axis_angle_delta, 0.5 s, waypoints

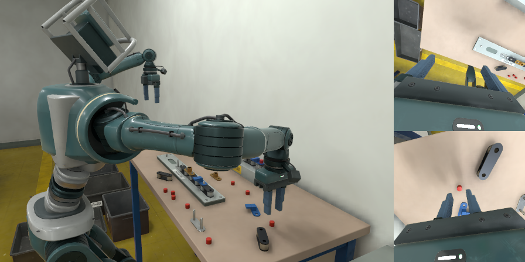R 419 -429 907, 0 0 -100, -100 10 0, 32. L 421 364 1130, 0 0 -100, 0 -100 0, 110. Base. Camera -164 -906 1316, 54 80 -25, 83 -56 0

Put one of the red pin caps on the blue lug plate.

right position: 0.0 0.0 -1.4; rotation: -0.97 0.11 -0.22 0.1
left position: 0.0 0.0 0.0
base: 0.0 0.0 0.0
